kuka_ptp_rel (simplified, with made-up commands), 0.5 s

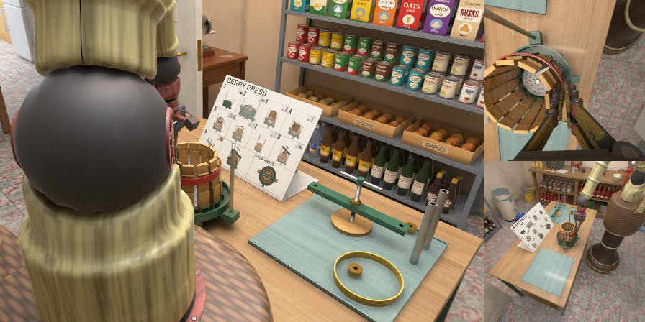R joints -41 26 34 95 -4 22 -49, 446 353 168, 5 1 -100, -100 -8 -5, 2. Torso joints 396. Base. Camera -144 -268 678, 72 50 -48, 59 -81 4

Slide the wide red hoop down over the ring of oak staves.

PTP_REL {A1 -0.29, A2 0.73, A3 1.00, A4 -0.27, A5 -2.40, A6 -2.37, A7 2.60}
GRIP(0.1)
